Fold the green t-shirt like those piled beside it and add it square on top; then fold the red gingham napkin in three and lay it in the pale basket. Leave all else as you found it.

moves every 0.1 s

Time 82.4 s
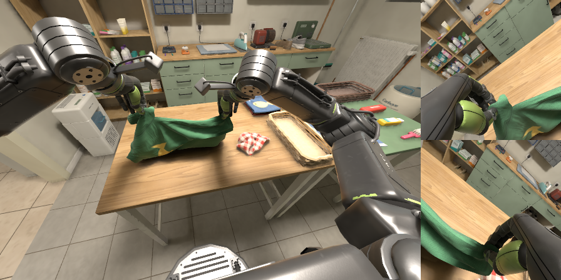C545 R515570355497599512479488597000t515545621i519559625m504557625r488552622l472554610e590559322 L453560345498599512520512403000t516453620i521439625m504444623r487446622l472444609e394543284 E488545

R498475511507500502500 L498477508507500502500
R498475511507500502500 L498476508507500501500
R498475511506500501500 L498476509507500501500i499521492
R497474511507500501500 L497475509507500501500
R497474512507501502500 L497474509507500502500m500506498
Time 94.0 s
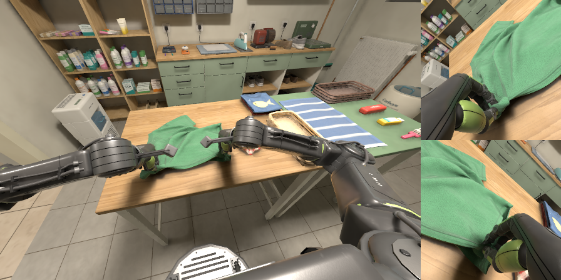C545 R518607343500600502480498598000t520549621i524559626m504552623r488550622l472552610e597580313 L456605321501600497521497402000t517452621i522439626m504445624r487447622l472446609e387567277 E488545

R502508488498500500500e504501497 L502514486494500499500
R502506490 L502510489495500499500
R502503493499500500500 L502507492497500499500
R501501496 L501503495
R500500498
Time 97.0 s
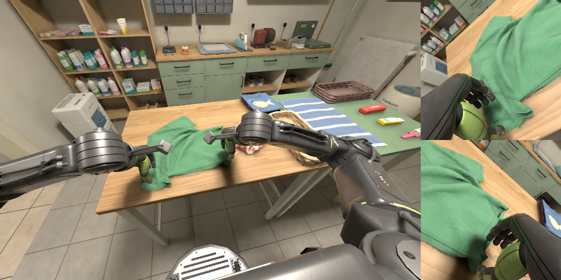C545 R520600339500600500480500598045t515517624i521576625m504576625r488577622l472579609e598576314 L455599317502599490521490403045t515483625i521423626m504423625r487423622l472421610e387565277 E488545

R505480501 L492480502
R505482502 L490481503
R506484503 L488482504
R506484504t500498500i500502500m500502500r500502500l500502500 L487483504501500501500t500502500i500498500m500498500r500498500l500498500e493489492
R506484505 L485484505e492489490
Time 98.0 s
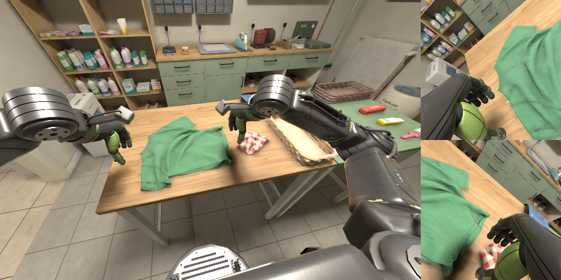C545 R527584347500600500480500598053t515513624i521581625m504581625r488582622l472584610e601568314 L438582324501600494521494402053t515487625i521419626m504419626r487418622l472416610e379556267 E488545

R508491511 L476489510503500500500
R509492512 L474490511503500501500
R509494512 L475492510503500501500
R508496511 L478494509503500501500
R507497509 L482496507
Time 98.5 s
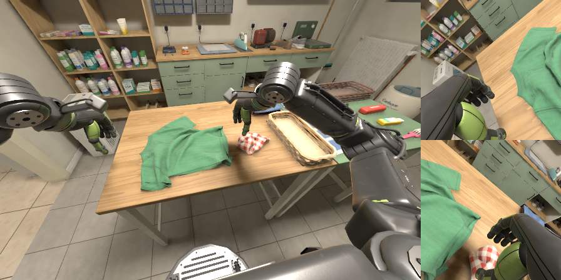C545 R532581353500600500480500598054t515512624i521581625m504581625r488582622l472584610e603566313 L425578330500600499520499402054t515488625i521418626m504418626r487418622l472416610e376556259 E488545

R505498506 L487498505
R503499503 L493499503501500500500
hold
L500498499
hold
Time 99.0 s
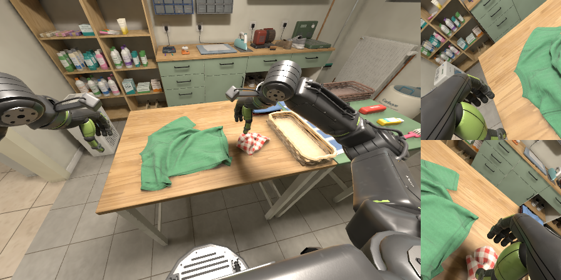C545 R533581355500600500480500598054t515512624i521581625m504581625r488582622l472584610e604566313 L422578332500600500520500402054t515488625i521418626m504418626r487418622l472416610e375556257 E488545

R500500498 L501499498
R498501497 L504502498
R496503495 L507505497
R493506493 L510509495
R492509491t500502500i500499500r500498500l500498500 L513512494t500498500m500501500r500502500l500502500
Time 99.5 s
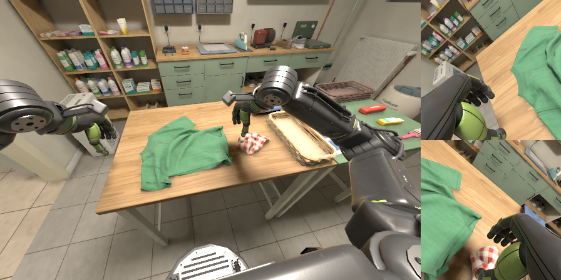C545 R531583353500600500480500598054t515512624i521581625m504581625r488582622l472584610e603567313 L425581331500600500520500402054t515488625i521418626m504418626r487418622l472416610e375557258 E488545

R490510489t500506499i500497500m500498499 L515514493t501493499i500503499m500502499
R489511488t500501500i500500501m500499500 L516515492t500499500i500500499m500501500
R488512488i500500501m500499500e495503503 L517515492t500493500i500504500m500503500
R489512488t500501500i500497500m500497500r500497500l500497500 L517516492t500502500i500501500m500501500
R489511488t501508499i500495499m500498500 L517516492
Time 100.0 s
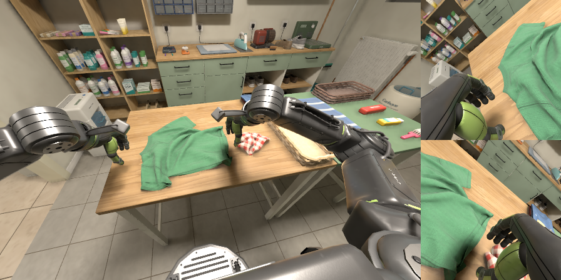C545 R524590347500600500480500598048t515515624i521578626m504579625r488579622l472581610e600570314 L434590326500600500520500402046t515483624i521422625m504421625r487420622l472418610e376561261 E488545

R489511489t500502500i500497499m500497500 L516516492i500499500
R489511489t500510499i500494500m500497500 L515514493e505504508
R491510490t499498500i500501500m500499500 L514512494e503503507
R493507492 L511509495
R495504494i500503500 L508506496
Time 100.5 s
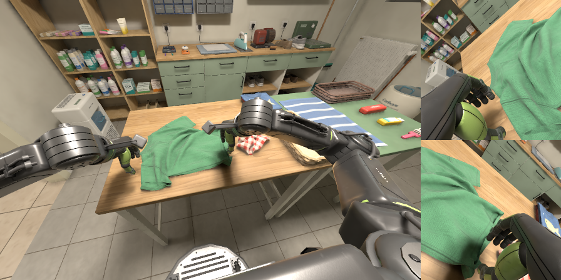C545 R519595342500600500480500598043t515519624i521576625m504577625r488577622l472579610e596573316 L442597323500600500520500402050t515485624i521421625m504421625r487420622l472418610e379563264 E488545

L504503497
R500500499
L500499499
hold
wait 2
R499500498 L501501500t500499500i500501500m500501500r500501500l500501500
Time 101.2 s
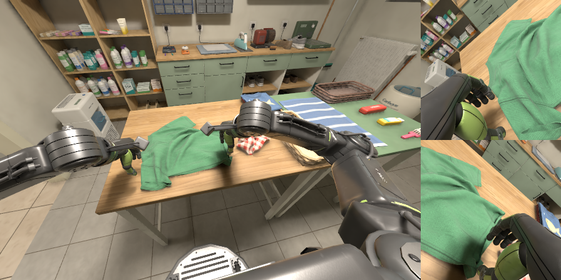C545 R519596342500600500480500598044t514517624i521577625m504577625r488577622l472579610e596574316 L442598323500600500520500402050t515485624i521421625m504421625r487420622l472418610e379564265 E488545

R498501496r500497500l500497500 L502504502
R496504494t501508500i500496500m500498500 L503508503r500501500
R495506493t501504500m500496500r500496500l500497500 L504511504
R495507493t501506500m500498500l500498500 L505513504
R496508493t501516497i499491499m500495499 L504513503
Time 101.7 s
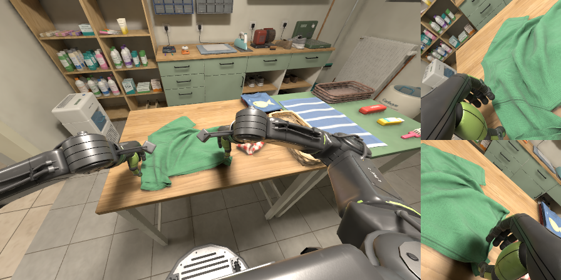C545 R516599339500600500480500598035t515524624i521573625m504574625r488573622l472576610e594576317 L444604325500600500520500402048t515485624i521421625m504422625r487421622l472419610e380567267 E488545

R497509494t500504500i500497500m500499500 L503513502
R498510496t499494501i500501500 L502513501
R498511497t499490502 L501513500
R499511497 L501513500
R500510497 L501510500
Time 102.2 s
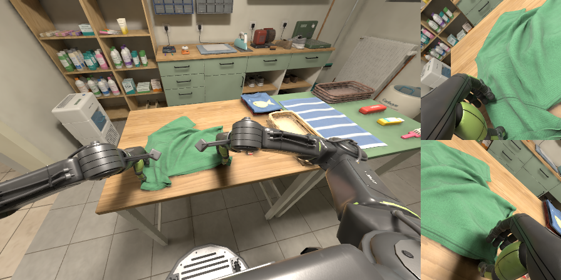C545 R515605337500600500480500598035t515522625i521572625m504573625r488573622l472575610e593579316 L445611326500600500520500402048t515485624i521422625m504422625r487421622l472419610e381571266 E488545

R500507499 L501506500
R500504499 L500504499
R500503499 L500504499
R500502499 L500504499
R501502500 L500503499
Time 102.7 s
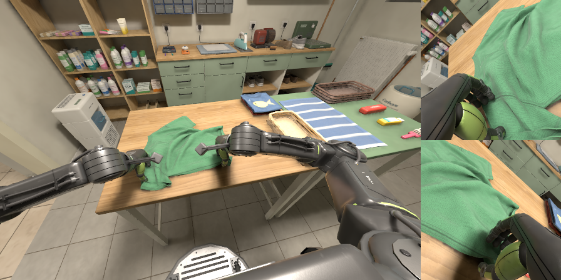C545 R515608337500600500480500598035t515522625i521572625m504573625r488573622l472575610e594581315 L445614326500600500520500402048t515485624i521422625m504422625r487421622l472419610e381572266 E488545

R501502500 L500503499
R500502499 L501503499
R500501499 L501502500
hold
L500501499
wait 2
Lt500500501m500499501
Rt500502499i500501500r500496500l501496500 Lt500499500r500505500l500505500
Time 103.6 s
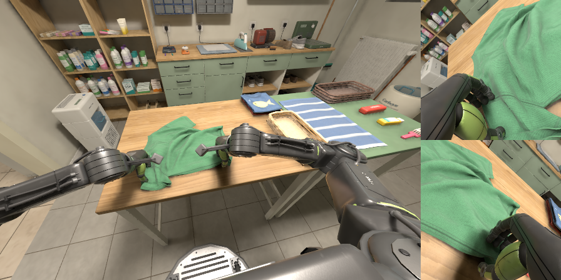C545 R515609337500600500480500598035t515522625i521572625m504573625r488573622l472575610e594581315 L445615326500600500520500402048t515485624i521422625m504422625r487421622l472419610e381573266 E488545

Rt500501500i500499500m500499500r500499500l501498500 Lt501489499i500505500m500502500r500506500l500506500
Rl500499500 Lt502479496i500511499m500505499
Lt502475494i500514498m500508498r500504500l500503500
Ri500501500m500501500r500498500l500498500 Lt501484496m500507499r500505500l500504500
Rt501506499i500498500m500499500r500495500l500496500 Lt500497500i500505499m500505500r500506500l500506500
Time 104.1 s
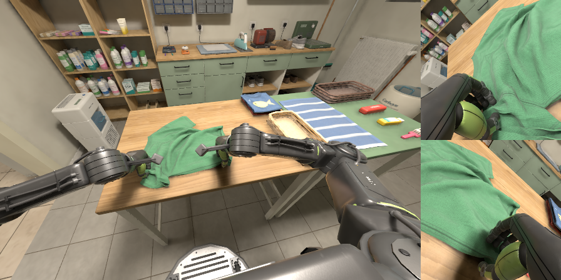C545 R515609337500600500480500598034t515523625i521571625m504572625r488571622l472573610e594581315 L445616326500600500520500402014t517461619i521434624m504429624r487429622l472426610e381573266 E488545

Rt500502500i500497500m500497500r500498500l500498500 Lt499504503r500505500l500506500
Rt501510498i500496500m500498500r500497500l500498500 Lt499508503i500498501m500500501r500502500l500502500
Rt500499500i500499500m500498500r500501500l500501500 Lt499512503i500495502m500497501r500497500l500497500
Rt500508498i500496499m500498499r500497500l500497500 Lt499514502i500493501m500496501r500494500l500494500
Rt499496501i500500501m500499500r500501500l500501500 Lt499512502i500493501m500496501
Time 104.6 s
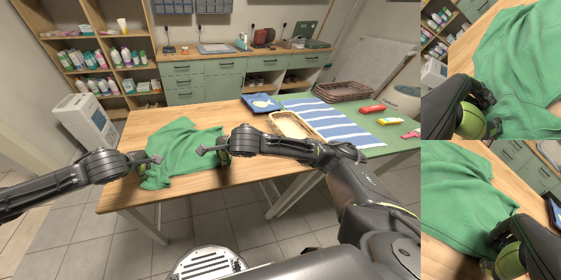C545 R515609337500600500480500598024t515529623i521568625m504569625r488568622l472570610e594581315 L445615326500600500520500402026t515472623i521432625m504430624r487430622l472428610e381573266 E488545

Ri500501501 Lt500509501i500494501m500497501
Rt500496501m500501501r500499500l500500499 Lt500505501i500498501m500500501r500501500l500501500
Ri500499500m500499501r500500499l500499500
Rm500498500 Lt501496500i500501500r500505500l501505500
Rr500501500 Lt501489498i500504499m500502499r500505500
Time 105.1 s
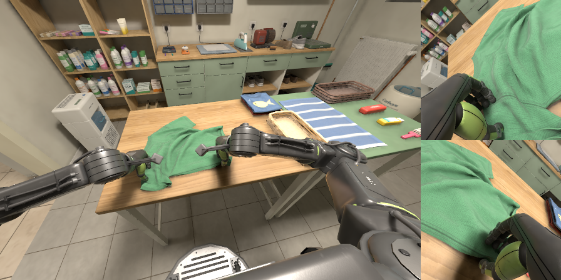C545 R515609337500600500480500598026t515527624i521568626m504569626r488567621l472569609e594581315 L445615326500600500520500402035t515479624i521428626m504428625r487429622l472427610e381573266 E488545

Ri500498500r500497501l500497500 Lt502482496i500508498m500504499
Rt500505499i500496499m500499500r500494500l500494500 Lt502476493i500512497m500506498l500502500
Rt500499500i500499500m500501500r500498500l500499500 Li500510498m500506499r500502500l500502500
Rt500504499i500497499m500499500r500496500l500496500 Lt501489496i500507498m500505499r500503500l500503500
Rt500498500i500501500m500500501r500501500l500501500 Lt500497500i500504500m500503500r500504500l500504500
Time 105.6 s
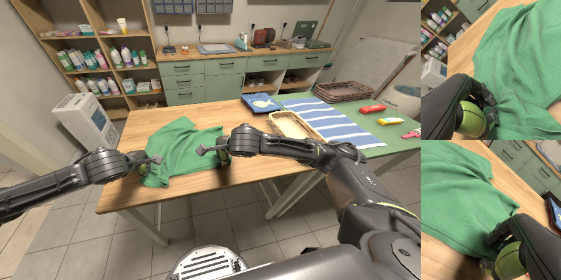C545 R515609337500600500480500598022t515528624i521565625m504567625r488564622l472565610e594581315 L445616326500600500520500402002t517455619i521439623m504436623r487435622l473432610e381573266 E488545

Rt501507498i500496499m500497499r500497500l501497500 Lt499502501i500502500l500504500
Rt501515496i500492498m500495498 Lt499505503i500501501m500500501r500503500
Rt500500501i500500501m500497500r500501500l500501500 Lt499505502m500500501r500503500l500503500
Rt500503500i500498500m500498500r500498500l500498500 Lt499506503i500499501r500501500l500501500
Rt501513495i499492497m500494498r500496500l500497500 Lt499509503i500496501m500498501r500499500l500499500
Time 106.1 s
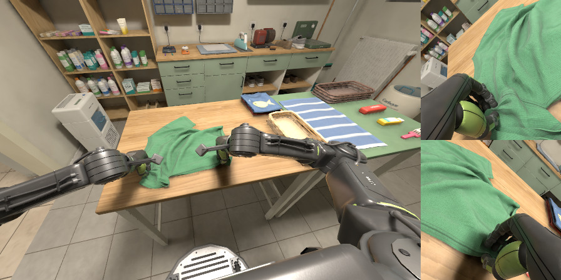C545 R515609337500600500480500598012t515535623i521561625m504563625r488562622l472564610e594581315 L445615326500600500520500402007t516460622i521439624m504437624r487439622l473437610e381573266 E488545

Rt503523491i499486495m500492497l500495500 Lt500503502i500499501m500499501r500501500l500501500
Rt502517493i500490496r500497500 Lt501495499i500502500m500501500r500502500
Rt502512495i500492497r500498500l500498500 Lt502486495i500507498m500504499l500503500
Rt502513494i500489496m500497500r500497500l500498500 Lt503478491i499512496m500507498r500502500
Rt503518491i499485494m501495499 Lt503476488i499514495m500507498r500502500
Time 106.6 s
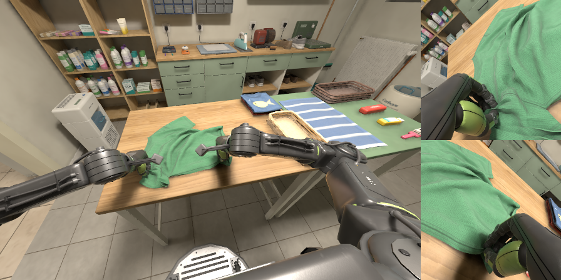C545 R515609337500600500480500598000t516546620i521557624m504556622r488557622l472559610e594581315 L445615326500600500520500402002t516457621i521441624m504439624r487441622l472439610e381573266 E488545

Rt503519491i499484494r500498500l500498500 Lt503477488i499515495m500506498l500501500
Rt503520490i499483494m500494498r500498500l500498500 Lt503476487i499516494m501507497r500502500l500502500
Rm500494498r500498500l500498500
Rt503520489i498482493m500493498r500498500l500497500 Lt503475487i500517493r500502500
Rt502521489m501493498r500498500 Lm500508497l500501500
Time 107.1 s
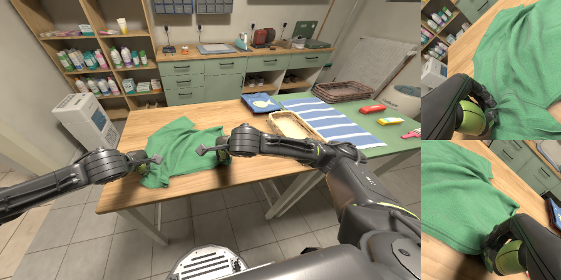C545 R515609337500600500480500598000t517547620i524556625m504554623r488553622l472555610e594581315 L445615326500600500520500402000t516456621i520441625m505440624r487444622l472441610e381573266 E488545

Rr500498500l500498500
Rt502522488i494483492m500493497r500498500l500498500 Ll500501500
Ri494482492r500498500
Rt503522488
hold
Li498518493
